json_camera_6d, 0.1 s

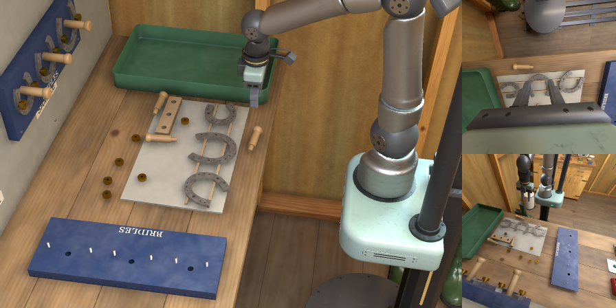R 64 -148 1807, 1 71 70, -18 69 -70, 36. Base. Camera 1373, 0 -72 -69
{"arm": {"position": [0.064, -0.148, 1.807], "rotation": [0.984, 0.118, -0.136, -0.180, 0.691, -0.700], "gripper": 0.036}, "base": [0.000, 0.000, 0.000]}

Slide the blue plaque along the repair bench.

{"arm": {"position": [0.040, -0.120, 1.795], "rotation": [0.944, 0.232, -0.236, -0.331, 0.645, -0.689], "gripper": 0.033}, "base": [0.000, 0.000, 0.000]}
